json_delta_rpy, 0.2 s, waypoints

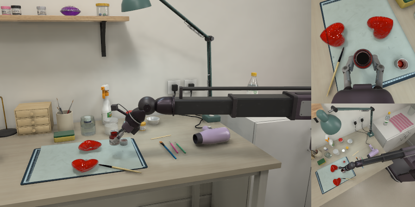R 320 983 83, 19 66 -73, 96 -28 0, 40. Camera -694 1089 508, 93 -25 -26, -26 -96 0

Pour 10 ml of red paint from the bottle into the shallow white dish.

{"arm": {"position": {"x": 0.1, "y": 0.0, "z": -0.4}, "rotation": {"roll": 0.1, "pitch": 0.0, "yaw": 0.0}, "grip": 0.43}}
